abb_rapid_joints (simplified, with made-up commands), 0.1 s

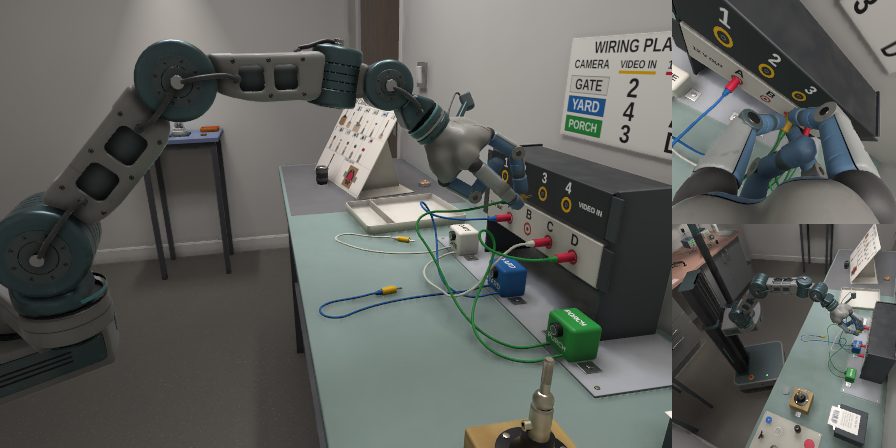R joints 77 -59 36 65 16 31 95, 697 -439 182, 61 -44 -66, -60 -80 -2, 8, tips 0 -10 158, 20 0 157, 0 17 162, 24 0 98. Torso joints 532. Base. Camera 63 -824 393, 57 75 -34, 79 -61 -3
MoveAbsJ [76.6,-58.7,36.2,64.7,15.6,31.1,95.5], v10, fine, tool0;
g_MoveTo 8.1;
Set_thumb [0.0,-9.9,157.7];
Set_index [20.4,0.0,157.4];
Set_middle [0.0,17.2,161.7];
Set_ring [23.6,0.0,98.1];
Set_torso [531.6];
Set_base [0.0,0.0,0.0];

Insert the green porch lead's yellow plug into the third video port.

MoveAbsJ [74.4,-51.9,38.3,58.3,7.1,37.6,91.3], v300, fine, tool0;
g_MoveTo 0.0;
Set_thumb [0.0,-5.4,155.5];
Set_index [20.0,0.0,157.0];
Set_middle [0.0,8.9,158.4];
Set_ring [23.5,0.0,98.3];
